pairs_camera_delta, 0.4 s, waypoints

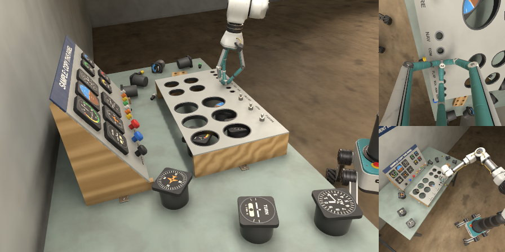R 145 -181 1200, -8 82 57, -95 -24 20, 10, tips 0 -10 198, 10 5 198, -12 4 199. Base. Camera 1392, -8 -85 -53

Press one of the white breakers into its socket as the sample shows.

position x=-1 y=-1 z=+0 rotation rx=+0.0 ry=-0.1 rz=+0.3 grip=-2 thumb thumb_x=+0 thumb_y=-1 thumb_z=+0 index index_x=+0 index_y=+0 index_z=+0 middle middle_x=+0 middle_y=+0 middle_z=+0 | base forward=+0 left=+0 turn_left=+0.0
